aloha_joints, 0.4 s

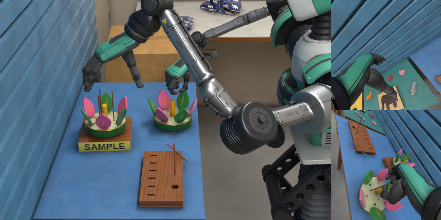R joints 48 94 -70 95 135 -40 -73, 413 -445 939, 8 5 -100, 71 70 9, 7, tips 17 31 106, 18 63 108, 6 43 74, -10 40 64, -22 39 59. L joints 91 41 -44 86 59 -104 30, 556 246 1306, 1 0 -100, -100 0 -1, 96, tips 15 12 123, 21 -106 124, 4 -106 125, -13 -107 122, -28 -104 102. Torso joints 335. Base. Camera 396 1381 1831, 3 -88 -47, -100 -3 -1
[1.580, 0.718, -0.762, 1.509, 1.038, -1.815, 0.516, 1.00, 0.015, 0.012, 0.123, 0.021, -0.106, 0.124, 0.004, -0.106, 0.125, -0.013, -0.107, 0.122, -0.028, -0.104, 0.102, 0.830, 1.640, -1.215, 1.652, 2.363, -0.706, -1.267, 0.08, 0.017, 0.031, 0.106, 0.018, 0.063, 0.108, 0.006, 0.043, 0.074, -0.010, 0.040, 0.064, -0.022, 0.039, 0.059, 0.335, 0.000, 0.000, 0.000]

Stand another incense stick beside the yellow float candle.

[1.580, 0.719, -0.761, 1.509, 1.039, -1.814, 0.515, 1.00, 0.015, 0.012, 0.123, 0.021, -0.106, 0.124, 0.004, -0.106, 0.125, -0.013, -0.107, 0.122, -0.028, -0.104, 0.102, 0.812, 1.707, -1.128, 1.911, 2.097, -0.583, -0.836, 0.07, 0.017, 0.031, 0.106, 0.018, 0.063, 0.108, 0.006, 0.043, 0.074, -0.010, 0.040, 0.066, -0.021, 0.039, 0.059, 0.335, 0.000, 0.000, 0.000]
